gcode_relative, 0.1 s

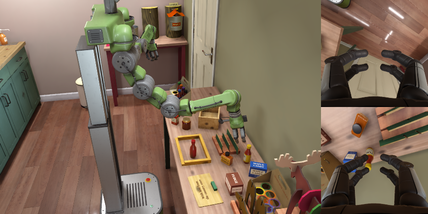R 642 -344 965, 26 -9 -96, 34 94 0, 27, tips 18 -21 147, 18 21 147, -18 21 146, -18 -22 147. L 288 729 1025, 0 0 -100, -43 90 0, 26, tips 19 21 131, 18 -21 130, -18 -22 130, -18 22 131. Base. Camera 99 -1435 1879, 9 85 -52, 99 -14 -4

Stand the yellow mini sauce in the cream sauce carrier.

T1 G91 G1 X4.1 Y-6.0 Z-1.5 A0.3 B-0.2 C-0.5 S26.5
T2 G91 G1 X0.0 Y-0.3 Z0.1 A0.0 B0.0 C0.0 S26.6
